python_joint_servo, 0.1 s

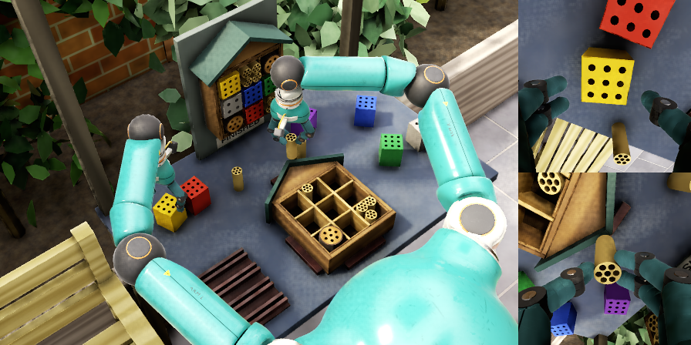R joints 125 61 -74 90 97 -101 23, 564 -177 163, 9 -12 -99, 83 56 1, 17, tips 0 -17 145, 12 17 146, -12 18 146. L joints 122 45 -80 57 -81 93 -118, 652 143 96, 1 0 -100, -92 -39 -1, 72, tips 0 45 145, 12 -44 147, -12 -43 147. Torso joints 372. Base. Camera -215 451 1222, 54 -36 -76, -61 -79 -5
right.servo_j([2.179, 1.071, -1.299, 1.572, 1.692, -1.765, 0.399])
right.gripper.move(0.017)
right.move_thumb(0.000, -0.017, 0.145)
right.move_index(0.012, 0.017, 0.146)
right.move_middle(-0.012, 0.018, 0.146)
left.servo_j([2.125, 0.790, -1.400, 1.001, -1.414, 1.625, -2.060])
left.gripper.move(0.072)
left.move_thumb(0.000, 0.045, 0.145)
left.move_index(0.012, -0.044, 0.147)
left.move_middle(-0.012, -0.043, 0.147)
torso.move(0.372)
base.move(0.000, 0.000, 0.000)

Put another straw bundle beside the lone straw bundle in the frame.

right.servo_j([2.185, 1.084, -1.298, 1.632, 1.736, -1.801, 0.746])
right.gripper.move(0.003)
right.move_thumb(0.000, -0.007, 0.142)
right.move_index(0.012, 0.009, 0.144)
right.move_middle(-0.012, 0.010, 0.144)
left.servo_j([2.127, 0.791, -1.399, 1.001, -1.414, 1.626, -2.059])
left.move_middle(-0.012, -0.044, 0.147)
